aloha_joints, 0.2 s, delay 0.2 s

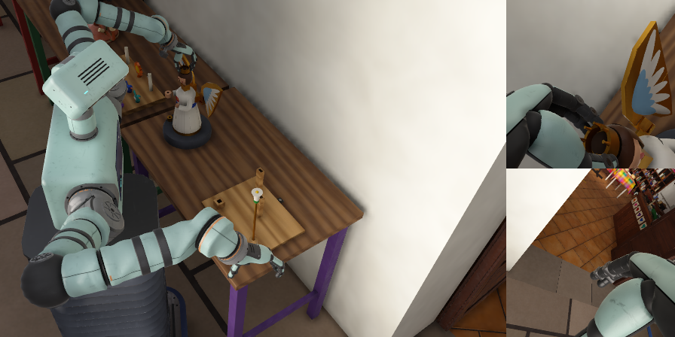R joints 42 128 -27 113 135 -67 36, 373 -423 490, 0 0 -100, 100 0 0, 81, tips 13 -10 103, 18 89 104, 3 90 105. L joints 73 137 -95 121 101 -37 30, 283 561 310, 0 2 -100, -96 -28 0, 30, tips 13 -16 104, 21 -57 106, 5 -59 105. Torso joints 352. Base. Camera 221 -992 1433, 15 67 -73, 99 -15 6
[1.268, 2.388, -1.657, 2.108, 1.759, -0.637, 0.515, 0.37, 0.013, -0.016, 0.104, 0.021, -0.057, 0.106, 0.005, -0.059, 0.105, 0.730, 2.236, -0.468, 1.975, 2.361, -1.170, 0.627, 1.00, 0.013, -0.010, 0.103, 0.018, 0.089, 0.104, 0.003, 0.090, 0.105, 0.352, 0.000, 0.000, 0.000]

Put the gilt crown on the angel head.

[1.279, 2.404, -1.633, 2.098, 1.837, -0.674, 0.473, 0.40, 0.013, -0.015, 0.104, 0.021, -0.059, 0.105, 0.005, -0.061, 0.105, 0.731, 2.236, -0.469, 1.975, 2.361, -1.169, 0.626, 1.00, 0.013, -0.010, 0.103, 0.018, 0.089, 0.104, 0.003, 0.090, 0.105, 0.352, 0.000, 0.000, 0.000]
